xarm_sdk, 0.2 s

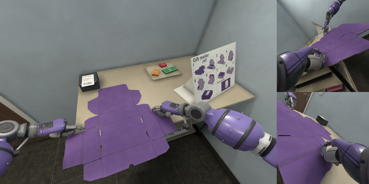R 500 -102 815, 13 17 -98, 60 78 21, 0, tips 32 78 95, 29 109 121, 5 41 64, -10 38 59. L 353 373 811, 16 -23 -96, -55 79 -28, 0, tips 33 -79 94, 29 -109 121, 5 -40 64, -10 -38 59. Base. Camera 149 7 1358, 70 6 -72, 9 -100 0
right.set_servo_cartesian([500.4, -101.7, 815.1, 167.8, -0.2, 142.5])
right.set_gripper_position(0)
right.move_thumb(32.3, 77.6, 94.6)
right.move_index(29.0, 109.2, 121.5)
right.move_middle(5.5, 40.6, 63.7)
right.move_ring(-9.9, 37.8, 59.1)
left.set_servo_cartesian([353.2, 373.0, 811.1, -163.7, 0.2, -145.2])
left.set_gripper_position(0)
left.move_thumb(33.1, -78.5, 94.1)
left.move_index(28.6, -109.1, 120.9)
left.move_middle(5.4, -40.3, 63.8)
left.move_ring(-9.9, -37.6, 58.8)
base.move(0.0, 0.0, 0.0)

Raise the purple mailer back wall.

right.set_servo_cartesian([501.3, -100.3, 827.6, 168.0, -0.1, 142.6])
right.move_thumb(32.3, 77.6, 94.5)
right.move_index(29.9, 110.1, 121.5)
right.move_middle(5.5, 40.6, 63.6)
right.move_ring(-9.9, 37.0, 59.3)
left.set_servo_cartesian([360.0, 378.3, 821.1, -163.3, 0.1, -145.6])
left.move_thumb(32.8, -79.3, 94.5)
left.move_index(27.9, -107.1, 122.0)
left.move_middle(5.3, -40.3, 63.7)
base.move(-0.1, 0.0, 0.0)
